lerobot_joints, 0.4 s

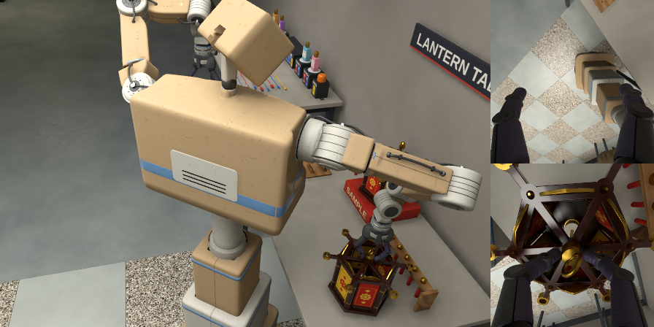R joints 46 80 -93 118 -49 -27 -163, 177 -436 203, -1 0 -100, 20 -98 0, 28, tips 0 -24 146, 0 21 147. L joints 132 38 -112 111 -84 32 -111, 352 280 544, 0 0 -100, 0 -100 0, 126, tips 0 75 146, 0 -74 147. Torso joints 733. Base. Camera -760 -415 1231, 71 33 -62, 44 -90 2
{"right_j1.pos": 45.6, "right_j2.pos": 80.1, "right_j3.pos": -93.3, "right_j4.pos": 118.3, "right_j5.pos": -49.3, "right_j6.pos": -27.0, "right_j7.pos": -163.4, "right_grip.pos": 22, "right_thumb_x.pos": 0.0, "right_thumb_y.pos": -23.8, "right_thumb_z.pos": 146.0, "right_index_x.pos": 0.0, "right_index_y.pos": 21.0, "right_index_z.pos": 146.6, "left_j1.pos": 132.0, "left_j2.pos": 38.0, "left_j3.pos": -111.6, "left_j4.pos": 111.5, "left_j5.pos": -83.8, "left_j6.pos": 32.0, "left_j7.pos": -111.0, "left_grip.pos": 100, "left_thumb_x.pos": 0.0, "left_thumb_y.pos": 74.6, "left_thumb_z.pos": 146.0, "left_index_x.pos": 0.0, "left_index_y.pos": -74.0, "left_index_z.pos": 146.6, "t1.pos": 733.5, "forward.pos": 0.0, "left.pos": 0.0, "turn_left.pos": 0.0}

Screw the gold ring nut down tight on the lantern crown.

{"right_j1.pos": 45.2, "right_j2.pos": 80.2, "right_j3.pos": -92.7, "right_j4.pos": 118.2, "right_j5.pos": -49.5, "right_j6.pos": -26.7, "right_j7.pos": -154.5, "right_grip.pos": 8, "right_thumb_x.pos": 0.0, "right_thumb_y.pos": -13.2, "right_thumb_z.pos": 143.0, "right_index_x.pos": 0.0, "right_index_y.pos": 7.4, "right_index_z.pos": 142.1, "left_j1.pos": 132.0, "left_j2.pos": 37.9, "left_j3.pos": -111.6, "left_j4.pos": 111.4, "left_j5.pos": -83.8, "left_j6.pos": 32.0, "left_j7.pos": -111.0, "left_grip.pos": 100, "left_thumb_x.pos": 0.0, "left_thumb_y.pos": 74.6, "left_thumb_z.pos": 146.0, "left_index_x.pos": 0.0, "left_index_y.pos": -74.0, "left_index_z.pos": 146.6, "t1.pos": 733.5, "forward.pos": -0.1, "left.pos": -0.1, "turn_left.pos": 0.0}
